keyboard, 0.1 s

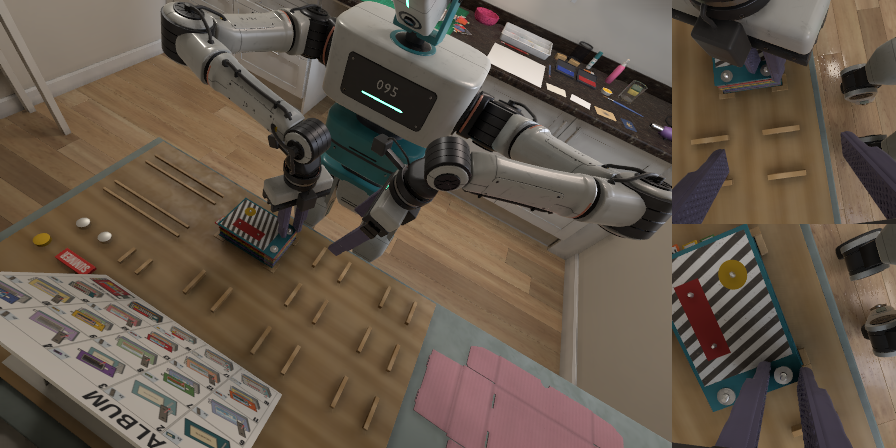R 35 614 433, 0 100 0, 85 0 53, 27. L 150 521 386, -30 94 17, 48 -1 88, 109. Camera 684, 18 78 59, 97 -23 0

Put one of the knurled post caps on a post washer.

R> a5 r10
